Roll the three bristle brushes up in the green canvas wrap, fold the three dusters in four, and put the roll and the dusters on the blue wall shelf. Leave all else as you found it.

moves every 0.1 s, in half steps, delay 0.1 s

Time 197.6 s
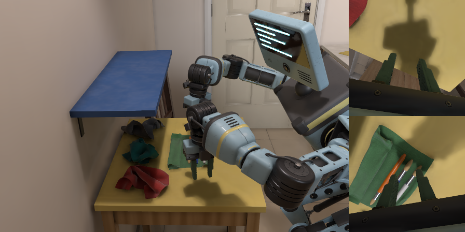C525 R514655565491600503568504573033e560615627 L514659479500600499598500518040e561622420

R491496524504466506500
R491496524502466506500
R491496522502466506500e509496520
R491498522504468504503
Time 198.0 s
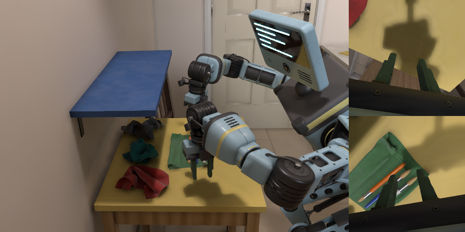C525 R512654570487599503550504586036e561616631 L514659479500600499598500518040e561622420

R493498518504470504500
R493500514502476504500
R494500510502482504500
R496500508502488502500
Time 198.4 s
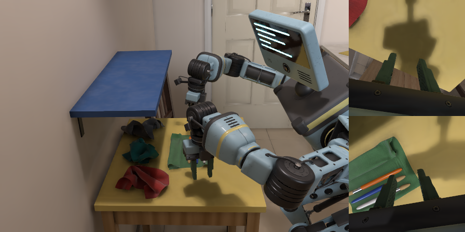C525 R510654574484599502530503595039e563616634 L514659479500600499598500518040e560622420

hold
R500500502500498500500
R500500500
hold
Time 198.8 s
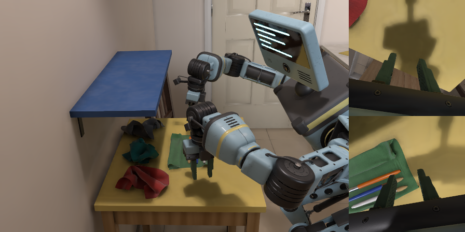C525 R510654575483598501524503597039e563616635 L514659479500600499598500518040e560622420

R500500498500502500500 L500500502
R498500498498506500500 L496500506
R496502496498512500500 L494500512500502502500
R492502494496518500500 L491498520500504504500
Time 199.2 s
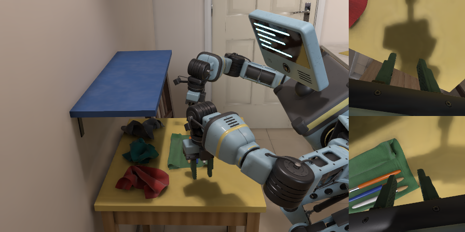C525 R510654574483598501526503596039e563616635 L514659479500600499598500518040e560622421

R492504492496524502500 L487498527500506504500
R490504492494528502500 L485498533500506506500
R488506490494532502497 L483500535500506506497
R488506490494532502500 L483500535500506506500
